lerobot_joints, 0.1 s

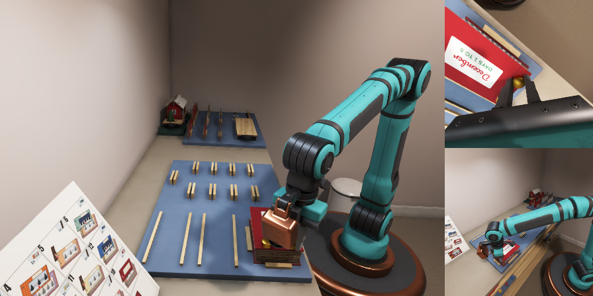R joints 52 6 102 0 73 -8, 460 -506 81, 0 0 -100, 69 72 0, 24. Base. Camera 969 -741 532, -92 10 -38, 9 99 5
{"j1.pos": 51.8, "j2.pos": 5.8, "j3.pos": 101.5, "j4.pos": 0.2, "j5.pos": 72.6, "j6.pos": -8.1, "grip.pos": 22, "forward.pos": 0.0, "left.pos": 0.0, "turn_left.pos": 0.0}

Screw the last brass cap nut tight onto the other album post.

{"j1.pos": 51.8, "j2.pos": 5.8, "j3.pos": 101.5, "j4.pos": 0.2, "j5.pos": 72.6, "j6.pos": 25.4, "grip.pos": 13, "forward.pos": -0.1, "left.pos": -0.1, "turn_left.pos": 0.0}
